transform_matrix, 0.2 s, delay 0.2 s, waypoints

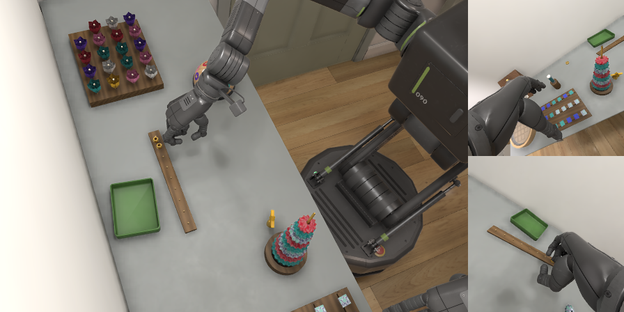R 636 -271 91, 5 14 -99, 98 -21 2, 11, tips 18 29 107, 18 65 108, 7 44 74, -10 40 66, -21 39 60. L 534 276 293, -2 -8 -100, -98 20 0, 96, tips 15 12 123, 21 -106 124, 4 -106 125, -13 -107 122, -28 -104 102. Camera 901 168 978, -34 -34 -88, -82 56 9
right matrix: 0.204 0.978 0.049 0.636 0.967 -0.209 0.144 -0.271 0.151 0.018 -0.988 0.091; gripper: 0.011; thumb: 0.018 0.029 0.107; index: 0.018 0.065 0.108; middle: 0.007 0.044 0.074; ring: -0.010 0.040 0.066; little: -0.021 0.039 0.060
left matrix: -0.203 -0.979 -0.017 0.534 -0.976 0.203 -0.082 0.276 0.084 -0.001 -0.996 0.293; gripper: 0.096; thumb: 0.015 0.012 0.123; index: 0.021 -0.106 0.124; middle: 0.004 -0.106 0.125; ring: -0.013 -0.107 0.122; little: -0.028 -0.104 0.102

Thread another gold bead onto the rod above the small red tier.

right matrix: 0.198 0.979 0.047 0.664 0.971 -0.203 0.129 -0.329 0.136 0.020 -0.991 0.039; thumb: 0.018 0.027 0.107; index: 0.017 0.065 0.108; middle: 0.007 0.043 0.074
left matrix: -0.198 -0.980 -0.014 0.534 -0.976 0.198 -0.085 0.276 0.086 -0.003 -0.996 0.293
